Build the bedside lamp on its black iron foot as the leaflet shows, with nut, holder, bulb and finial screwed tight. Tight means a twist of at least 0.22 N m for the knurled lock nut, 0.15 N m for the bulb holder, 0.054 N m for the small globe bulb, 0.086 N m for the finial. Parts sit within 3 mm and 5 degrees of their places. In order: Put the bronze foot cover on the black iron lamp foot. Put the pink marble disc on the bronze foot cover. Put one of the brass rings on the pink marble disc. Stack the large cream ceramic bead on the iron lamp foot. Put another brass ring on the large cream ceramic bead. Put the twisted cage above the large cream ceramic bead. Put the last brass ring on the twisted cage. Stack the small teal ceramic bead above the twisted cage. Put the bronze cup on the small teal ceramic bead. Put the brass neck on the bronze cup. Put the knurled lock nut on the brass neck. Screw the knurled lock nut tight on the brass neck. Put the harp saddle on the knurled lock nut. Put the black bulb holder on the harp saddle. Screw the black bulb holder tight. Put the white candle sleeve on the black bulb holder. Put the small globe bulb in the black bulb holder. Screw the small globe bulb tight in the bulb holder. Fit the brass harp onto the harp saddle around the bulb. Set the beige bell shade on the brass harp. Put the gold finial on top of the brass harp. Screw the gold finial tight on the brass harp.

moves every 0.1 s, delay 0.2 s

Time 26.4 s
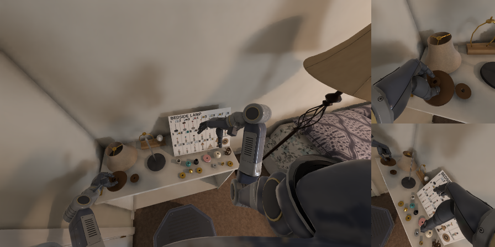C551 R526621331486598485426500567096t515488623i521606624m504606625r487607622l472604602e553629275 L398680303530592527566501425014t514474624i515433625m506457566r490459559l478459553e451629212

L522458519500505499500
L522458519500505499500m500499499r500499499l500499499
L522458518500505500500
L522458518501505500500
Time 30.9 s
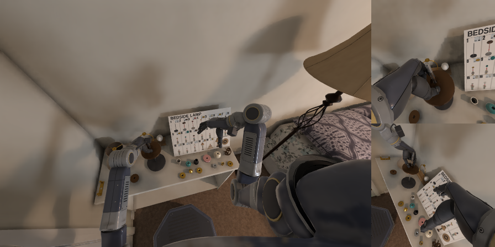C551 R526621331486598485426500567096t515488623i521606624m504606625r487607622l472604602e553629275 L447655336536591519547500412015t515474624i515433626m506456563r490457556l478458551e444632228

L500546499
L500544499
L500541499
L500532499
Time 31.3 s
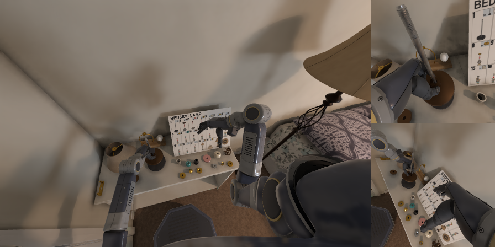C551 R526621331486598485426500567096t515488623i521606624m504606625r487607622l472604602e553629275 L447673336536591519547500412015t515474624i515433626m506456563r490457556l478458551e443632224

L500522499
L500514499
L500510499
L500505499
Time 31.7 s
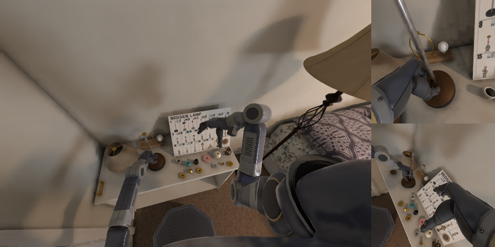C551 R526621331486598485426500567096t515488623i521606624m504606625r487607622l472604602e553629275 L447691336536591519547500412015t515474624i515433626m506456563r490457556l478458551e444632225

L500501499
hold
hold
Rm500499500
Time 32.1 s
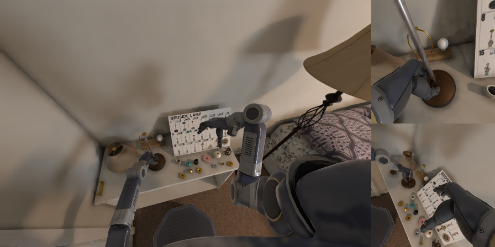C551 R526621331486598485426500567096t515488623i521606624m504606625r487607622l472604602e553629275 L447694336535591520547500412015t515474624i515433626m506456563r490457556l478458551e444632225

Ri498500500m500485500r500492501l500499501
Ri496500500m500453485r500462496l502480507
Ri495500500m501445465r502437471l505448498
Rm502457453r502446450l507437471
Ri498500500m502481463r502472451l505457452
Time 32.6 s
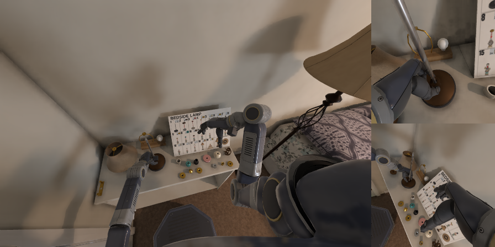C551 R526621331486598485426500567086t515488623i518605624m504574619r487582621l473593607e553629275 L447694336535591520547500412015t515474624i515433626m506456563r490457556l478458551e444632225

Rr501495472l502486460
Rl500500482
Rr500501497
R501504499t500508501i500492501r500500498l501500498 Lt501491498i501509497
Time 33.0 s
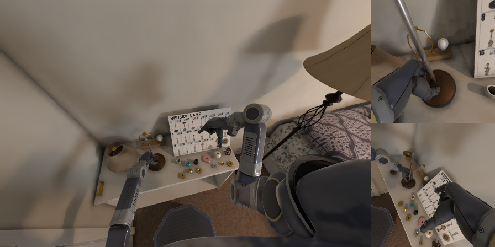C551 R526621331486598485426500567071t515488623i516605624m506543575r490540568l478539563e553629275 L447694336535591520547500412015t515474624i515433626m506456563r490457556l478458551e444632225

R503512500499499501500t500512501i500489501 Lt500499500i500501500
R505523502498497501500t500513501i500488501 Lt500502500i500498500
R508534504498496502500t500506501i500494501 Lt500503500i500497500
R510542505498495502500t500521501i500479501m500500498r500500498l500501498 L496497497t500504500i500497500
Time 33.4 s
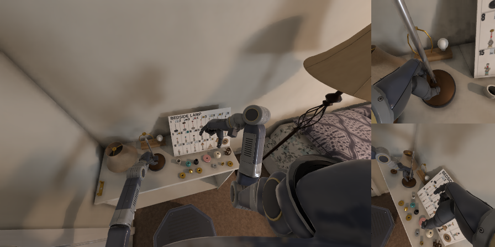C551 R527625332485598483425500566057t515497624i516596625m506543574r490540566l479539560e552630273 L447694336535591520547500412016t515475624i515432626m506456563r490457556l478458551e444632225

R511546505498495502500t500505500i500495500m500501500r501500500l500501500 L490493494t500506500i500493500m500501503r500501502l500501501
R511548504498495502500t501518499i501483499m500500498r500500498l500500499 L482488490i500495500m500500506r500503503l501502505
R510548504498495502500t500493499i500509499m500500501r500500501l500500501 L475483486t500503500m500502507r500502506l500501503
R510547505497495502500 L471479482500503500500m500500506r500501504l501502505
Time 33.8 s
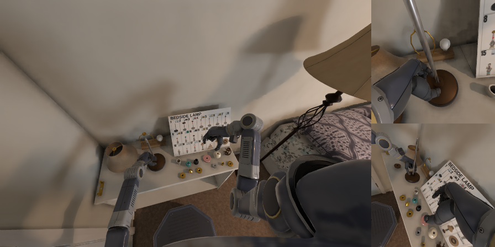C551 R531644334484596478420500560037t515511625i516582626m506544574r490540565l479539559e551631267 L444692334535591520547500412024t515480624i515426626m506456564r490458557l478458552e444632224

R511547506497495502500i499511500 L468476478499507502500m500500505r500500503l501501504
R511547506498495501500 L471478476499512503500m500499504r500500502
R511548505498494501500 L476483477499515504500r500500502l500500502
R510546505498495501500 L480487478498517505500r500500502l500500502
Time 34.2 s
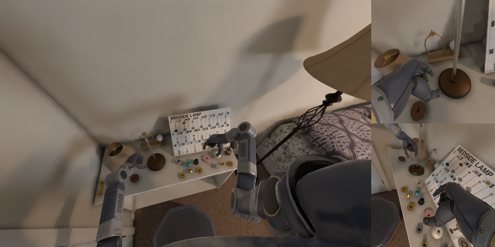C551 R535663336482595473416500554045t515506625i515589626m506543574r490540566l478539559e551631267 L433684327535592517543501410026t515482624i515425626m506457572r490460562l479461557e445631219

R507544506498496501500 L483489479498518505500r500500502
R502537506499497501500 L484489479499517505500r500500502
R497528506499498500500 L484489479499517505500
R495517504 L483489478499517505500
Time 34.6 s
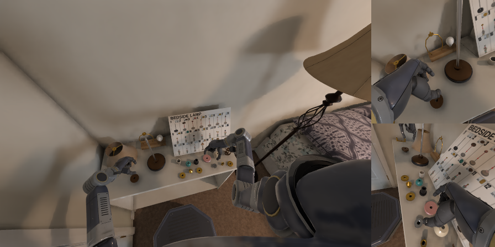C551 R539686339483593467412500547047t515504624i515590626m506543574r490540566l478539560e554630273 L422677316531595506517501401027t515482624i515424626m506456574r490460565l479461560e446631219

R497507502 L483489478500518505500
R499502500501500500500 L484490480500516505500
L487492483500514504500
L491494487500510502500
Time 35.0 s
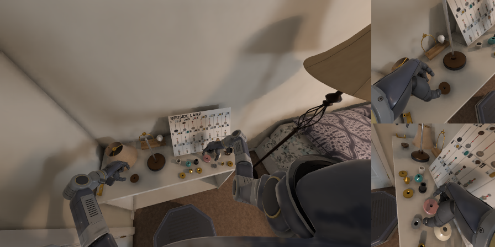C551 R538693341483592466411500545047t515504624i515590626m506543574r490540566l478539560e555629277 L416673308525597499494501400027t515482624i515424626m506456574r490460566l479461560e447632224

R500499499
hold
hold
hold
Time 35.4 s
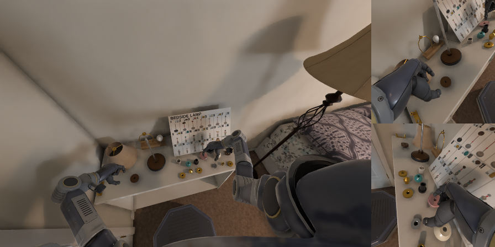C551 R538693341483593467411500545047t515504624i515590626m506543574r490540566l478539560e555629277 L411670302521598497479501402027t515482624i515424626m506456574r490460566l479461560e447632228

R499499499500506500500
R498498499500512500500
R497498499500515500500
R496497499500517500500
R496497499500518500500
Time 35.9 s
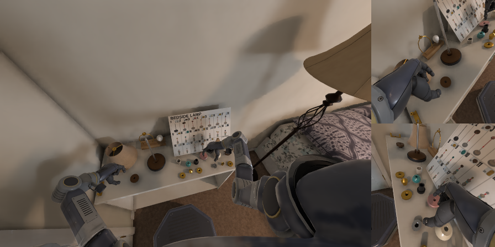C551 R537692341480593468415500553047t515504624i515590626m506543574r490540566l478539560e554630274 L412670303521598496479501402027t515482624i515424626m506456574r490460566l479461560e447632228

R496498499500517500500
R496498499500517500500
R497498499501517500500
R497498499501517500500
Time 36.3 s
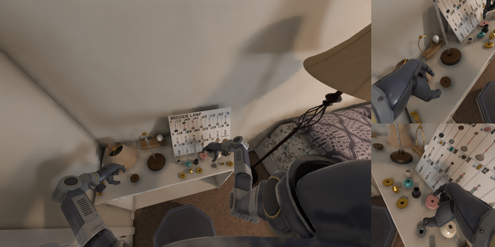C551 R535692342473593474432500573047t515504624i515590626m506543574r490540566l478539560e550632265 L412670303521598496479501402027t515482624i515424626m506456574r490460566l479461560e447632228

R496498499500517500500
R496498499500517500500
R496498499500517500500
R495498499500517500500
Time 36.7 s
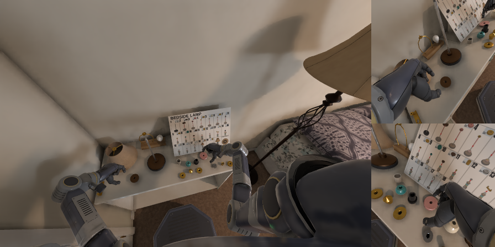C551 R534691342467593483454500589047t515504624i515590626m506543574r490540566l478539560e546632256 L412670303521598496479501402027t515482624i515424626m506456574r490460566l479461560e447632228

R495498499500517500500
R496498499500518500500
R496498499500518500500
R496498499501517500500
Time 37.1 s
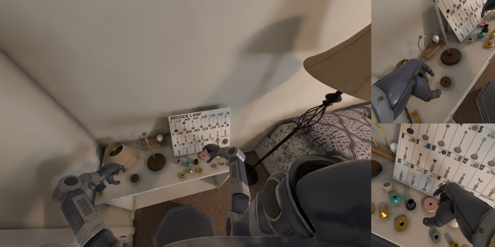C551 R532690342464593490475500597047t515504624i515590626m506543574r490540566l478539560e543632247 L412670303521598496479501402027t515482624i515424626m506456574r490460566l479461560e447632228

R496498499501517500500
R496498499500517500500
R496498499500517500500
R496498499500518500500
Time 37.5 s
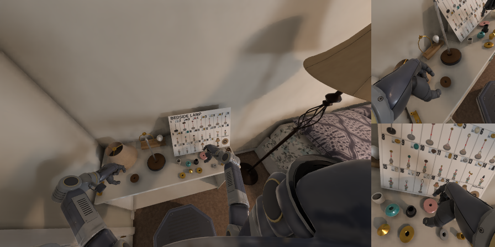C551 R530689343462593502505500600047t515504624i515590626m506543574r490540566l478539560e542630239 L412670303521598496479501402027t515482624i515424626m506456574r490460566l479461560e447632229

R495498499500518500500e490496491
R495498499500517500500
R496498499500517500500
R496499499500517500500
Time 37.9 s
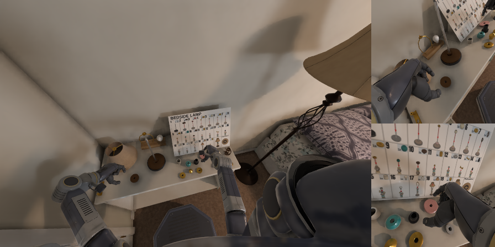C551 R528689343464593512531500595047t515504624i515590626m506543574r490540566l478539560e539629234 L412670303521598496479501402027t515482624i515424626m506456574r490460566l479461560e447632229

R498501501500517500500
R502509504500513500500
R506514506500508500500
R506510504
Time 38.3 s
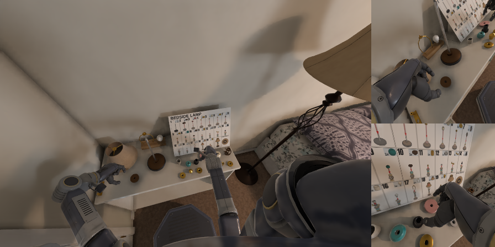C551 R526689343468593520555500584047t515504624i515590626m506543574r490540566l478539560e534628233 L412671303521598496479501402027t515482624i515424626m506456574r490460566l479461560e448632229

R503504501
hold
hold
hold
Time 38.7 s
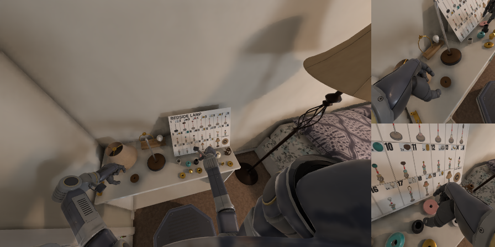C551 R528693345470593522560500580047t515504624i515590626m506543574r490540566l478539560e534629236 L412671303521598496479501402027t515482624i515424626m506456574r490460566l479461560e447632228

hold
hold
R501500500
R502500501
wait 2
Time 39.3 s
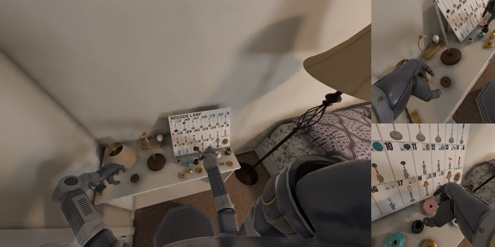C551 R528693346470593522560500580047t515504624i515590626m506543574r490540566l478539560e534629236 L412671303521598496479501402027t515482624i515424626m506456574r490460566l479461560e448632229

hold
R503504501
R505510502
R505513503
R505514503
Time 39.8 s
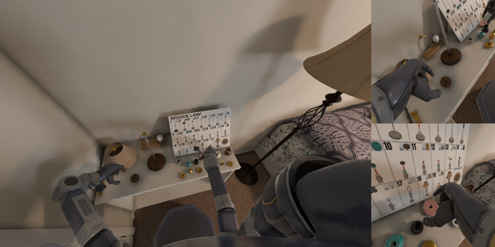C551 R529694346470593522560500580047t515504624i515590626m506543574r490540566l478539560e535629237 L412671303521598496479501402027t515482624i515424626m506456574r490460566l479461560e448632229

R503514501
R501513499
R501508499
hold
